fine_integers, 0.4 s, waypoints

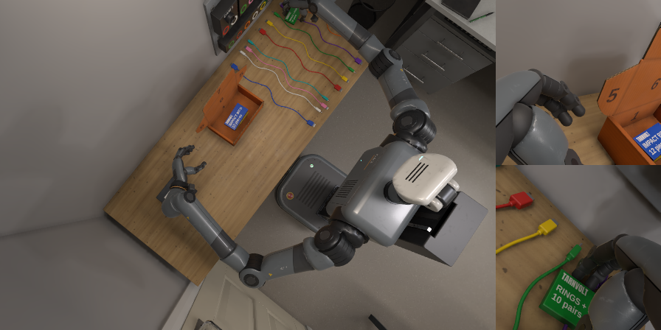R 685 -514 836, 1 -1 -100, 99 14 1, 62, tips 17 8 123, 27 86 125, 6 86 124, -16 86 121. L 623 257 969, -18 -74 -65, -97 23 0, 60, tips 17 -9 123, 27 -85 125, 6 -85 125, -16 -85 121. Base. Camera 394 239 2068, 5 -7 -100, -81 -59 0
68475,-51361,83569,20526,23667,3,6220,1650,756,12328,2717,8639,12475,560,8614,12425,-1611,8631,12119,62287,25703,96906,14752,-18598,6774,5968,1651,-878,12337,2703,-8491,12475,560,-8500,12483,-1602,-8529,12107,0,0,0

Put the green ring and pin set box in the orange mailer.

68425,-51401,83174,20556,23689,-46,6226,1663,691,12330,2691,8570,12476,560,8630,12430,-1595,8652,12120,61237,23981,97139,14400,-18383,6915,5957,1655,-848,12338,2721,-8433,12476,560,-8483,12480,-1619,-8511,12106,4,0,3
